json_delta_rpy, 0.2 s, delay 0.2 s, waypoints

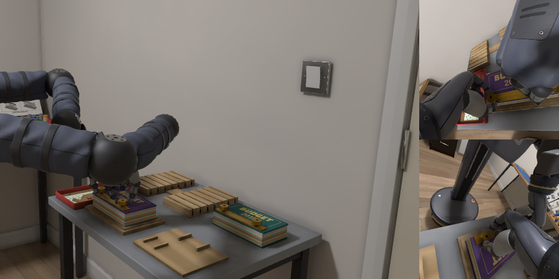R 473 -110 77, 0 0 -100, -80 60 0, 5, tips 12 32 123, 16 62 124, 7 44 72, -10 41 63, -21 39 57. L 449 6 76, 0 0 -100, -88 -48 0, 9, tips 15 -29 124, 16 -63 125, 7 -43 73, -10 -40 65, -21 -39 58. Base. Camera 103 -1150 482, 50 84 -21, 86 -51 4

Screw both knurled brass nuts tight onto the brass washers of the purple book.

{"right": {"position": {"x": -1.0, "y": -2.0, "z": -0.4}, "rotation": {"roll": -0.2, "pitch": 0.0, "yaw": -45.5}, "grip": 0.00, "thumb": {"thumb_x": 7.1, "thumb_y": 27.8, "thumb_z": -11.7}, "index": {"index_x": 4.4, "index_y": -28.8, "index_z": -13.0}, "middle": {"middle_x": 0.0, "middle_y": 0.1, "middle_z": -4.7}, "ring": {"ring_x": 0.0, "ring_y": 0.0, "ring_z": -4.2}, "little": {"little_x": 0.3, "little_y": 0.5, "little_z": -3.6}}, "left": {"position": {"x": -0.9, "y": -0.1, "z": 0.8}, "rotation": {"roll": 0.0, "pitch": 0.0, "yaw": -44.9}, "grip": 0.00, "thumb": {"thumb_x": 3.2, "thumb_y": -29.8, "thumb_z": -13.3}, "index": {"index_x": 4.6, "index_y": 28.2, "index_z": -12.5}, "middle": {"middle_x": 0.0, "middle_y": 0.0, "middle_z": -4.1}, "ring": {"ring_x": 0.1, "ring_y": 0.2, "ring_z": -4.0}, "little": {"little_x": 0.3, "little_y": 0.0, "little_z": -3.6}}}
